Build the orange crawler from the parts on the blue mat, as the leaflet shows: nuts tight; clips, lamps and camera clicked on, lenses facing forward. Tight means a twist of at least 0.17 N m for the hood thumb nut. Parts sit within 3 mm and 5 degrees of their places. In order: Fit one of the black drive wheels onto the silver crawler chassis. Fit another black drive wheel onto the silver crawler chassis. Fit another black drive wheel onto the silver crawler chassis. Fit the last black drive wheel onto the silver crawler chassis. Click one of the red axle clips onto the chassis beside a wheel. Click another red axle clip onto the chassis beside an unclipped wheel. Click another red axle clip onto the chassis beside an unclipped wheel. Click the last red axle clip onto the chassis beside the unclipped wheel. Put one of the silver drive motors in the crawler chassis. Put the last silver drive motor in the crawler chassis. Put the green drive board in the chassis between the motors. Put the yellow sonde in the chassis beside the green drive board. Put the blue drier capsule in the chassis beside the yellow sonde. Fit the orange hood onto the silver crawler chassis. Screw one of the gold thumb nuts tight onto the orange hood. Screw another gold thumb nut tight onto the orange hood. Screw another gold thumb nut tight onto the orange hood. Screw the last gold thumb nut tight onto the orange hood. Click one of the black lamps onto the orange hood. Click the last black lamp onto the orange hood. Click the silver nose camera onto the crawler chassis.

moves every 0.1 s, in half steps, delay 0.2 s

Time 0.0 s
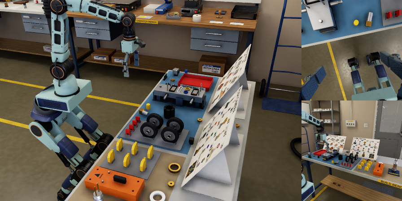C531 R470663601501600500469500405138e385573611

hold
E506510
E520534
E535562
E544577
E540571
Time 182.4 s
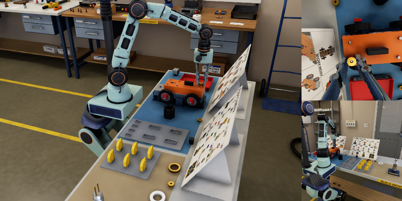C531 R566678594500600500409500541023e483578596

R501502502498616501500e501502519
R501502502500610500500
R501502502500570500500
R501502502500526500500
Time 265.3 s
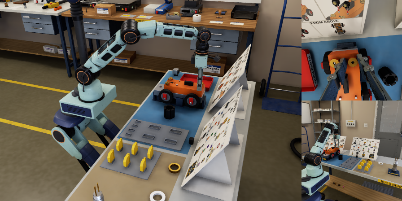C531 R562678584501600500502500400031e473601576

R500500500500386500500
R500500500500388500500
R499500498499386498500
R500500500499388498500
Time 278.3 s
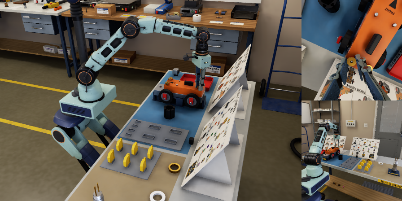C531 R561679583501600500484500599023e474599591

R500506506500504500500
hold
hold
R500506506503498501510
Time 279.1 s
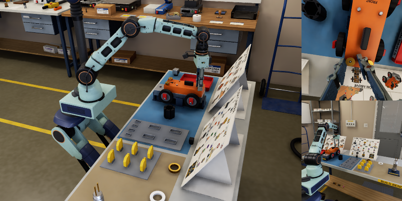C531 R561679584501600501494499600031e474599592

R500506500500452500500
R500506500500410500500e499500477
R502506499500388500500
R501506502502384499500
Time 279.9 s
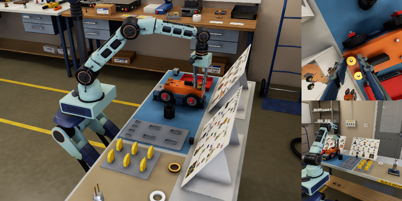C531 R562679585501600500406501533031e473599586

hold
hold
hold
hold
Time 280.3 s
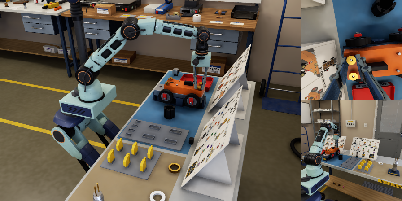C531 R562679585501600500403501522023e473599585

hold
R500504496500534500500
R500506496501566502500
R499506496501578502500
R499506496499574503500
R497506499499548503500
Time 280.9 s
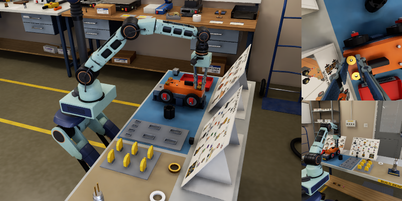C531 R562679584501600501413500550024e474599587

hold
R497506499500508500500
hold
hold
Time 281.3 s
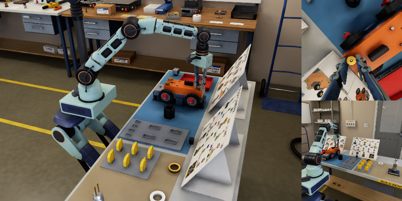C531 R562679584501600500430500571023e474599588

R498506501501504502510
R498506501501504502508
hold
hold
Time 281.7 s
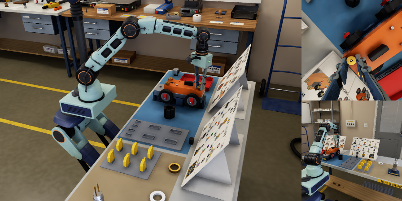C531 R562679584501600500430501572024e474599588

hold
hold
R497476497500500500500
R496454489500494500500
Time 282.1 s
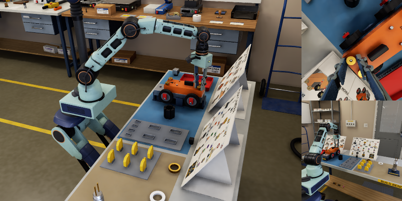C531 R562679584501600501431500572030e474599588

R489466457500468500500
R480504424501442502503
R477526406501430502500e486498443
R477528404500428500500
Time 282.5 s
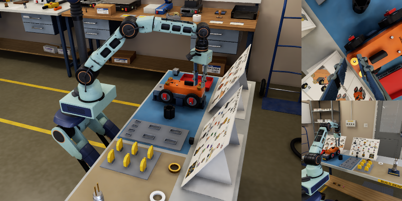C531 R560674575500600500416500554033e472598584

R475530406500428500500
R475532405500428500500
R475530406500428500500
R477530406499428498503
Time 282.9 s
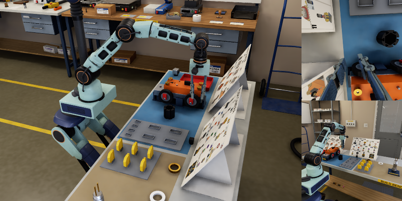C531 R554681554500600501400500502034e469598572

R477532406500426500500
R477530406500428500500
R477530404499428498500
R475530406499428498500
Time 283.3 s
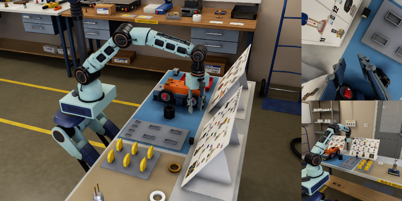C531 R550687534499600500413500450037e467602561

R475530406500428500500
R478530412500430500500
R482524428500444500500
R486516449499460498500e491522467
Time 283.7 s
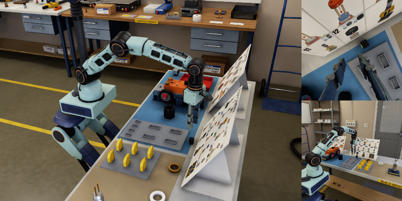C531 R544694513500600501452500413037e465609549

R494508474497478499500e493512481
R496502491
R500500500
hold
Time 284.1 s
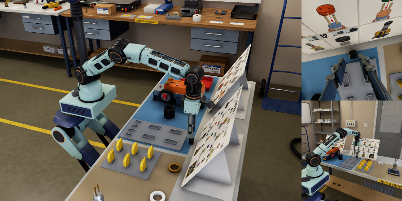C531 R543696506500600500469500405037e464612544

hold
hold
R501502502
hold
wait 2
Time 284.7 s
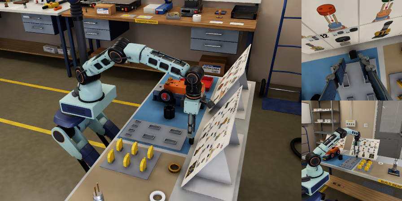C531 R543696507500600500469500405037e464612545

R503520490
R505540485502502499500
R504548488
R500538496
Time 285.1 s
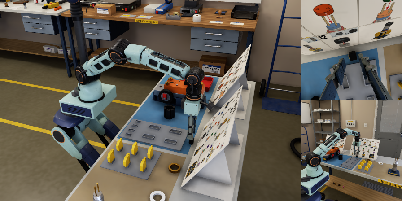C531 R543701505500600500468500405037e465615543

R500522500
hold
hold
R500498500500500500463
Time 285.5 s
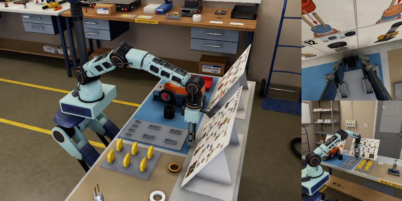C531 R543706504500600500468500405037e466616542

hold
hold
hold
hold
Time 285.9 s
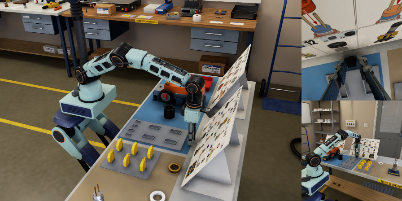C531 R543706504500600500468500405021e466616542

hold
hold
hold
R499470507500496500500
R497442520500490500500
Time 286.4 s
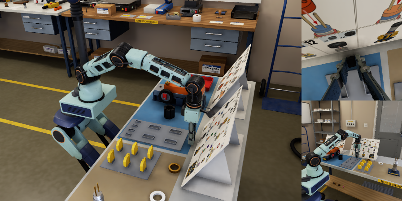C531 R543706504500600500468500405021e466616542

R494440554500474500500
R491454585500460500500
R491460601498452501500
R489460601501450502500
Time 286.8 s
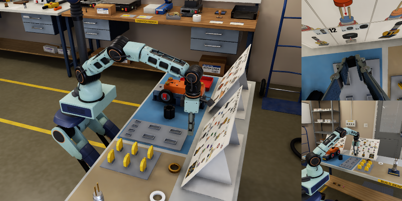C531 R542695515501600500486500401021e461606548

R489462601501450502500
R489462601503450501500
R489462601503452501500
R491462601501452502500e477468529
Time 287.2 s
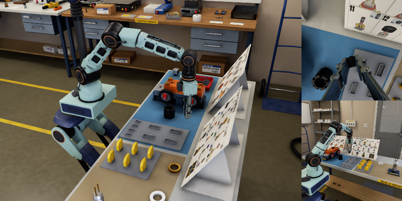C531 R540686538501600500524499403021e455595557

R491462601500452500500e479472528
R489462601500450500500
R488462604503450501500
R490462603503450501500
